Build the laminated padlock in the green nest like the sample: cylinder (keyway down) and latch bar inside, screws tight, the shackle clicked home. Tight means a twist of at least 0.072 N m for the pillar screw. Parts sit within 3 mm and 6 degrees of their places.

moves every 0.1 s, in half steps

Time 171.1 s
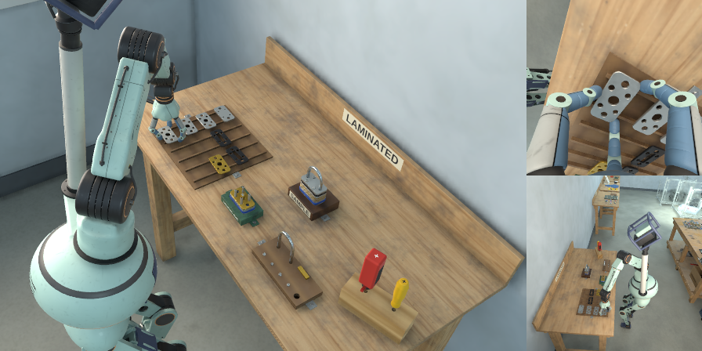C545 R434821620500600500584500554068t500472647i541525647m458525647e433696558

hold
R502496499
R508484492
R516470481
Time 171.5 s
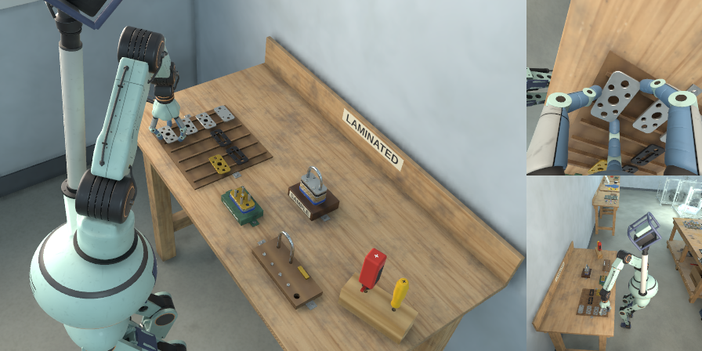C545 R434820619500600500584500554068t500471647i542524647m458525647e433695557

R531468463
R546472446
R557478435498500501500
R564480429
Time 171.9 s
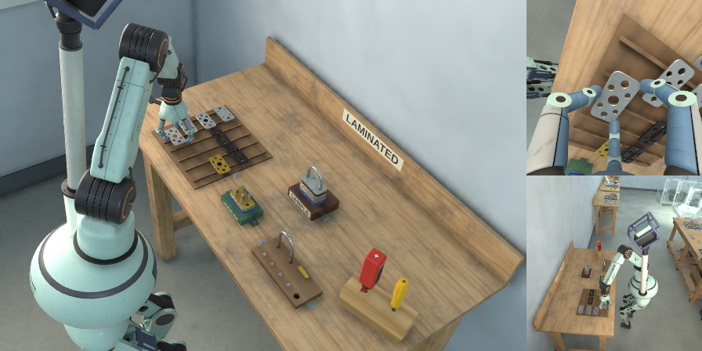C545 R443814608500600500584500554068t500471647i542524647m458525647e437688548

R567482424
R567484424
R567484424
R569482424
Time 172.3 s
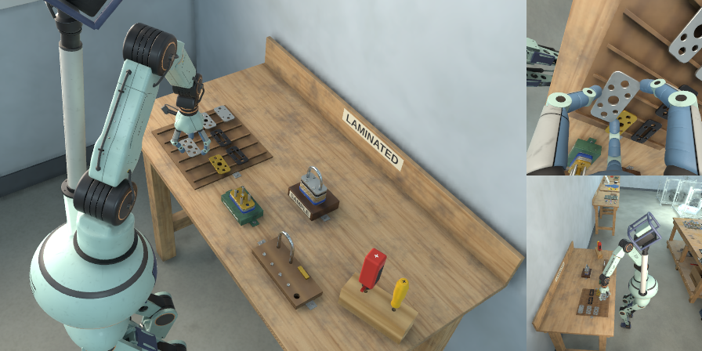C545 R458810592499600500584501554068t500471647i542524647m458525647e443681536

R569482424
R567484424
R567484424
R567482424
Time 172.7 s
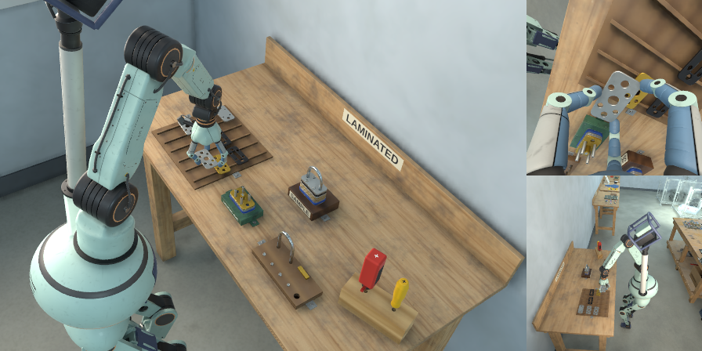C545 R472806575499600500584501554068t500471647i542524647m458525647e447677525

R567482424
R567484424
R569484424
R567484424
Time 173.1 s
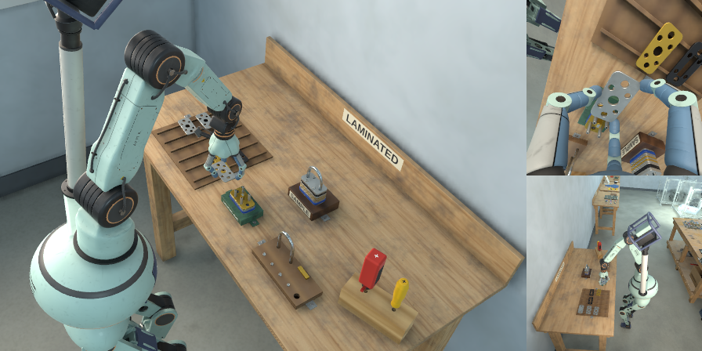C545 R487803558499600500584501554068t500471647i542524647m458525647e449674515

R562490430
R558498437
R543512453
R529522470
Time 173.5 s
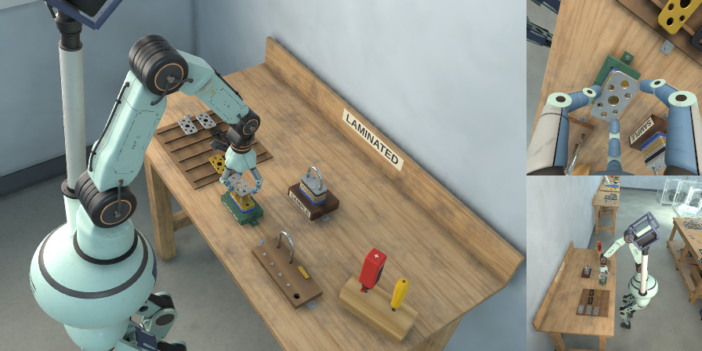C545 R497802545499600500584501554068t500471647i542524647m458525647e452674510

R515516486
R505506495
hold
hold
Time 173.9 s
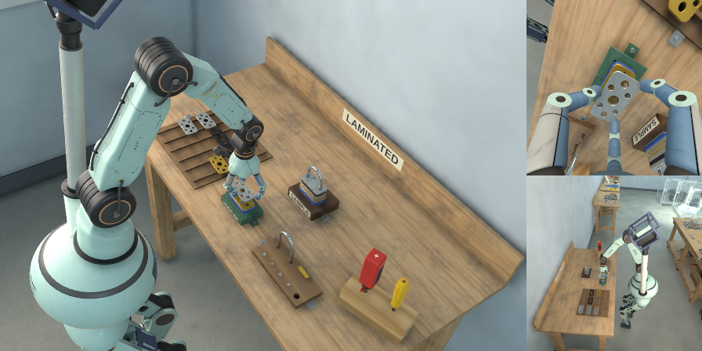C545 R500805542499600500584501554068t500471647i542524647m458525647e454675511

hold
R499506502
R499512504
R501518502
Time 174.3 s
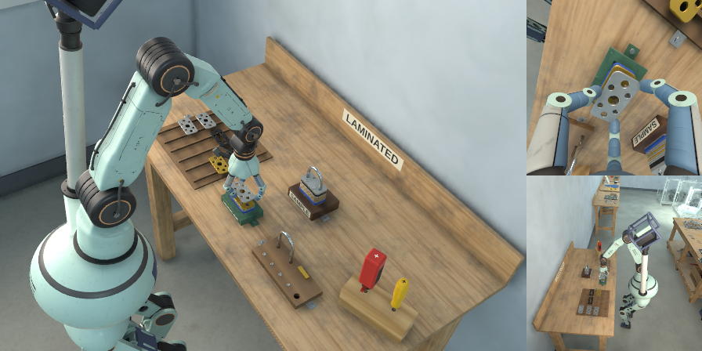C545 R500806543499600500584501554068t500471647i542524647m458525647e455675511

R500522500
R500530500
R501530502t500499500
R502520501t500497500i498498500
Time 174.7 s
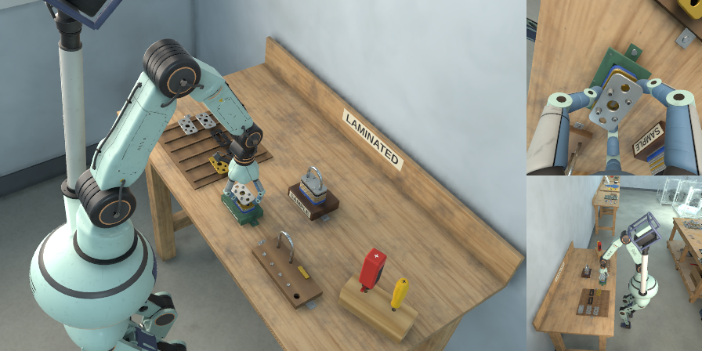C545 R500811543500600500584500554060t500472647i538519645m462519645e458678513

R500510500t500495500
R498510501500500500500t500497500
Rt500500501
Rt500502500
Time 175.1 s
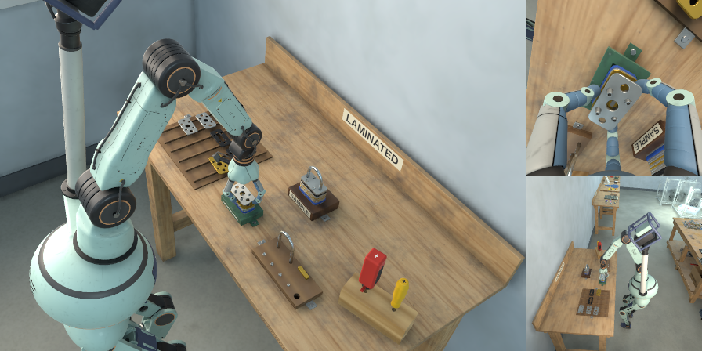C545 R500811543501600500584499554061t500469647i538519645m462518645e458678513

R499508498t500494500i507504501m493504501
Rt500495500
Rt500494500
R500508500t500497500i507504500m493503501
